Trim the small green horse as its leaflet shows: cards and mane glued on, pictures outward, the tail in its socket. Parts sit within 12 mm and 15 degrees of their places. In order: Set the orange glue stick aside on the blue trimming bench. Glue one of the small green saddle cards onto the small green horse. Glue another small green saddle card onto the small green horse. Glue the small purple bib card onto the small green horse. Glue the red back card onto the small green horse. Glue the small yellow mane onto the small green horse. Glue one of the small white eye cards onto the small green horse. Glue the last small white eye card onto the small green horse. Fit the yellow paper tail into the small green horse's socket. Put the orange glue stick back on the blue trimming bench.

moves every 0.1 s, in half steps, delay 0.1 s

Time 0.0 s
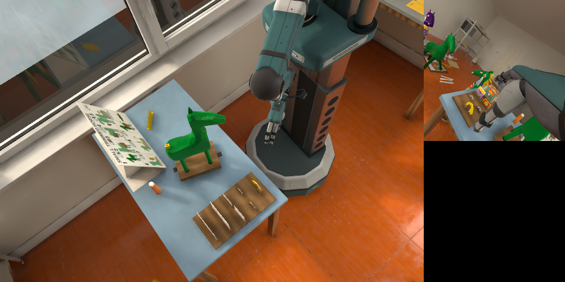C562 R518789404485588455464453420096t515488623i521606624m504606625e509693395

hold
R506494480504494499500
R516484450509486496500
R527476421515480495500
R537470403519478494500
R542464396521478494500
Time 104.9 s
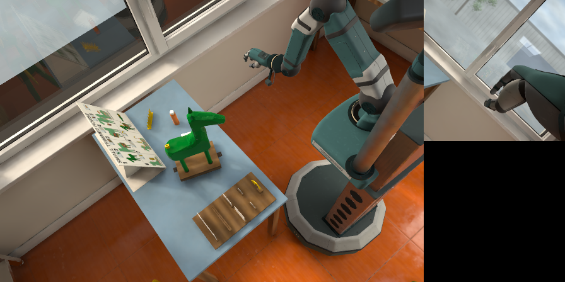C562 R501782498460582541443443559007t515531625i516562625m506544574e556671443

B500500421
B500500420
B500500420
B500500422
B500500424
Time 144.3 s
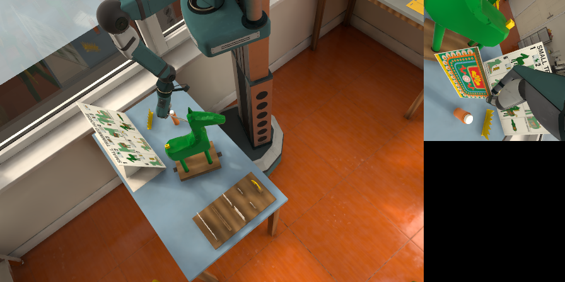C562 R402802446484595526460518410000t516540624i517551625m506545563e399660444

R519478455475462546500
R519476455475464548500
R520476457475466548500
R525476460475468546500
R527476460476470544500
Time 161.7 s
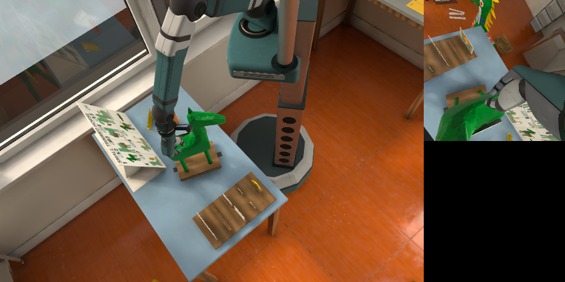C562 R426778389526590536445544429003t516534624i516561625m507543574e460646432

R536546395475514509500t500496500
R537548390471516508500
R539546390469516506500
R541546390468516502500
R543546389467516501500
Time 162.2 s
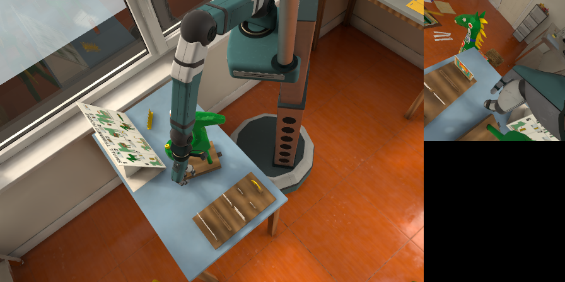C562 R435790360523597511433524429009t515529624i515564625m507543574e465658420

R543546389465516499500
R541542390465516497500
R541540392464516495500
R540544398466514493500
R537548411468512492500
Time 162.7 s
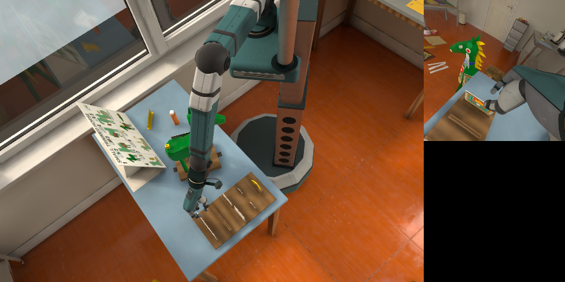C562 R445802329525594478423505436010t515529624i515564625m507543574e472677408

R525554442476508495500
R515554472487504497500
R506534491
hold
hold
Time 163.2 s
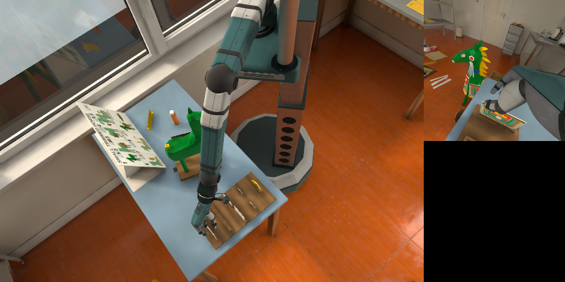C562 R450813317527589464420500439010t515529624i515564625m507543574e476697405

hold
hold
R505518495498500500500
R509534492
R507536494498500500500
R503530495
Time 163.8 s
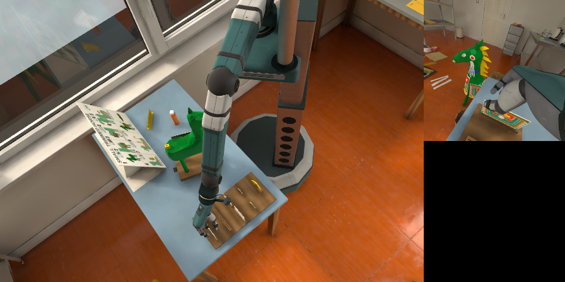C562 R451817316527589463421500439010t515529624i515564625m507543574e477702405

R502524500498500500500
R502518500
R500510500
hold
hold
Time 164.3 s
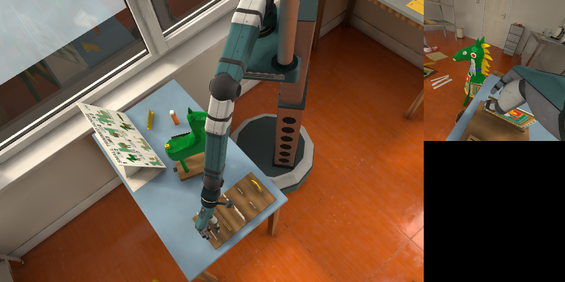C562 R451823315527589463421499439010t515529624i515564625m507543574e478709406

R500500502
Rt500505500i501496500
hold
Rt500505500i501496500
Rt500504500i500496500
Rt500504500i500496500
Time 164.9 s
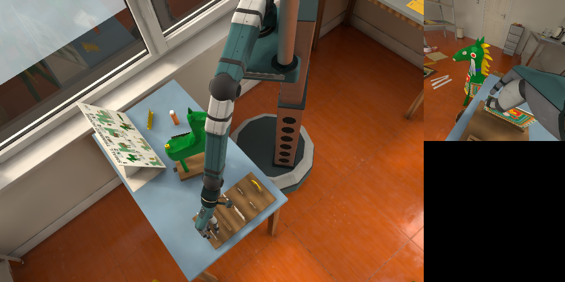C562 R451823316527589462421499439004t515533624i516561625m507543574e477709406

Rt500504500i500496500
Rt499504500i500495500
Rt499504500i500496500
Rt500504500i501495500
Rt500502499i500498499
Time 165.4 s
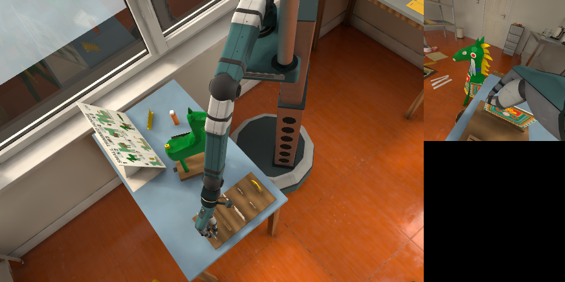C562 R451823316527589462421499439000t515539624i516555626m507543574e477709406

Rt501505498i501494498m500500498
Rt501509496i502491496m500500497
Rt501510496i502490496m500500497
Rm500500497
Rt501509497m500500497
Rm500500497
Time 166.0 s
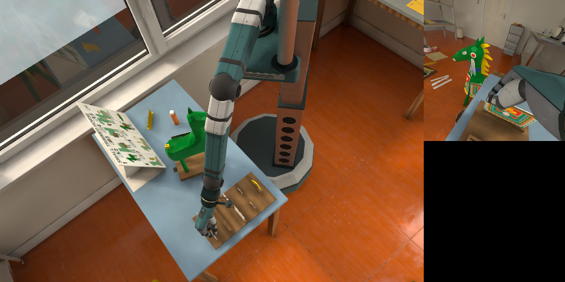C562 R451823316527589462421499439000t515541624i517552625m507543570e477709406

Rm500500497
R500496500
R500484500m500500497
R500470500
R498452500m500500497
R491444506502502498500
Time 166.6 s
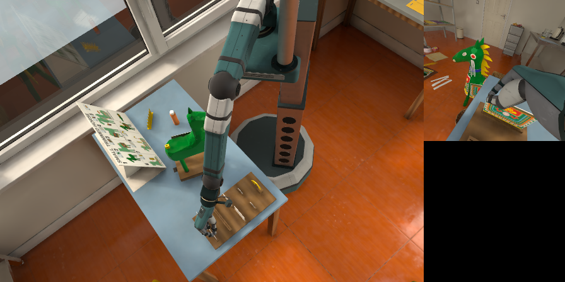C562 R451820316527588462421499439000t515541624i517552625m507544566e477705405

R462450526503510495500
R432460547505516495500m500501499
R413468563507520493500
R409472574507524493500
R410474580504524491500
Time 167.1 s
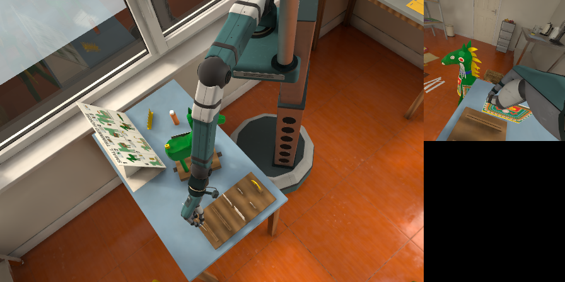C562 R438807325526589462414503449000t515541624i517552625m507544563e470689408

R411474583505526493500
R414476589503526493500
R417478592501526494500
R422480598499528494500
R424480599495528497500
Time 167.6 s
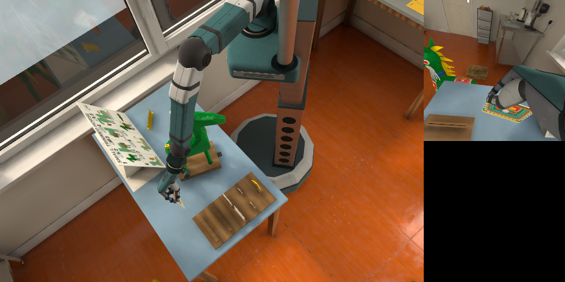C562 R415801348523588458405511471000t515541624i517552625m507545563e457677417

R429482602492530500500
R432484608488530500500
R437484611486532503500
R443486612485532505500
R447492613481532508500
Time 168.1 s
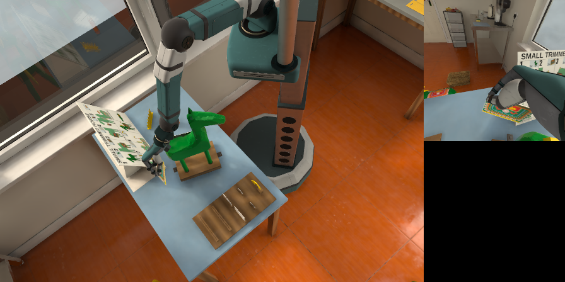C562 R396795375510583445401510498000t515541624i517552625m507545563e446670430

R452496616480532512500
R459500619478532515500
R467502621479532517500
R474504624477532519500
R480508624476532521500
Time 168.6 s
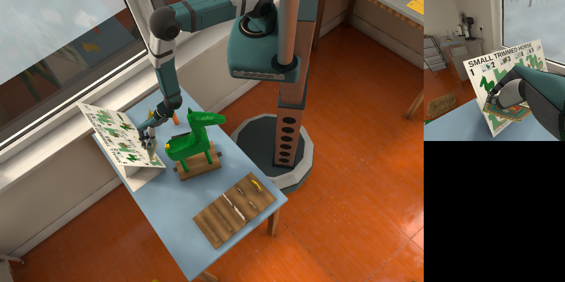C562 R384794406482570431404502527000t515541624i517552625m507545563e435672445

R489510625474532522500
R493512626471534520500
R499516625468534521500
R505520625466534521500
R513526624465534519500
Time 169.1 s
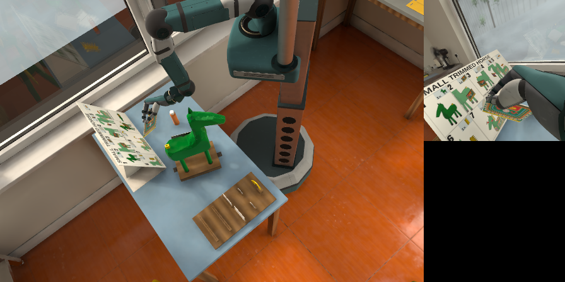C562 R380795436452548427415495553000t515541624i517552625m507545563e426687462

R519530623463534518500
R528534619461532518500
R537538613461530520500
R540540596467526519500
R538540576475520515500
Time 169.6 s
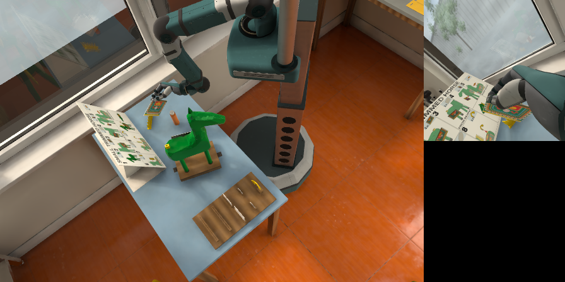C562 R386802471423509437437506578000t515541624i517552625m507545563e425712481

R531540551484514509500
R520538531491508506500
R509524514
hold
Rt503509497m500501499
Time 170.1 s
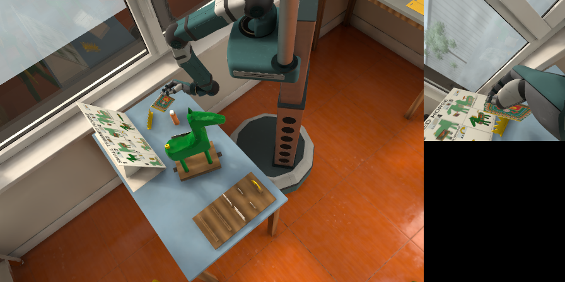C562 R393810484416494445445512583000t515541624i517552625m507545563e430727489

hold
R500502502
R500512500
R500520498
R500516500502500498500
